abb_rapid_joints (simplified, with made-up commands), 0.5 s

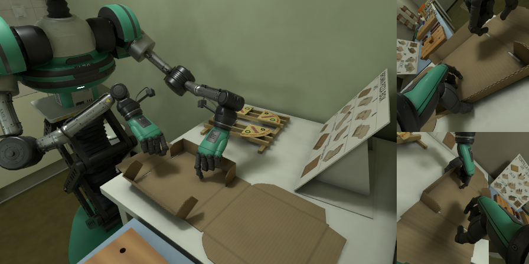R joints 32 15 -60 118 -3 -98 59, 400 37 851, 4 -1 -100, 100 4 4, 20, tips 16 23 109, 17 71 109, 6 43 73, -10 40 65, -21 39 59. L joints 50 20 -32 66 67 -86 -68, 556 124 819, 0 7 -100, -3 100 7, 47, tips 13 -4 123, 15 -88 124, 6 -44 74, -10 -40 66, -21 -39 59. Torso joints 258. Base. Camera 968 -350 1317, -60 62 -50, 74 67 -4
T_ROB_R: MoveAbsJ [32.4,14.6,-60.3,117.8,-3.5,-97.8,58.5], v10, fine, tool0;
T_ROB_R: g_MoveTo 19.8;
T_ROB_R: Set_thumb [16.4,22.5,108.9];
T_ROB_R: Set_index [16.5,71.4,108.7];
T_ROB_R: Set_middle [6.0,43.2,72.8];
T_ROB_R: Set_ring [-9.8,40.2,64.9];
T_ROB_R: Set_little [-21.2,39.0,58.6];
T_ROB_L: MoveAbsJ [50.4,20.0,-32.3,66.4,66.6,-85.8,-67.9], v10, fine, tool0;
T_ROB_L: g_MoveTo 46.9;
T_ROB_L: Set_thumb [13.5,-4.1,123.1];
T_ROB_L: Set_index [15.0,-88.4,123.9];
T_ROB_L: Set_middle [6.2,-43.6,74.1];
T_ROB_L: Set_ring [-9.8,-39.8,65.6];
T_ROB_L: Set_little [-21.5,-38.9,59.3];
Set_torso [258.2];
Set_base [0.0,0.0,0.0];

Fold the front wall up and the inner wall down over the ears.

T_ROB_R: MoveAbsJ [18.5,15.1,-79.0,121.4,-40.1,-102.8,77.1], v300, fine, tool0;
T_ROB_R: g_MoveTo 29.8;
T_ROB_R: Set_thumb [16.2,15.6,106.9];
T_ROB_R: Set_index [15.8,77.7,107.5];
T_ROB_R: Set_middle [5.7,43.3,73.7];
T_ROB_R: Set_ring [-10.4,40.1,65.7];
T_ROB_R: Set_little [-21.4,39.1,59.3];
T_ROB_L: MoveAbsJ [50.6,19.0,-34.0,64.3,64.8,-85.1,-67.9], v20, fine, tool0;
T_ROB_L: g_MoveTo 43.9;
T_ROB_L: Set_thumb [12.5,-8.8,121.8];
T_ROB_L: Set_index [15.0,-93.4,124.9];
T_ROB_L: Set_ring [-9.9,-39.9,65.3];
T_ROB_L: Set_little [-21.1,-39.0,59.2];
Set_base [0.2,0.0,0.0];
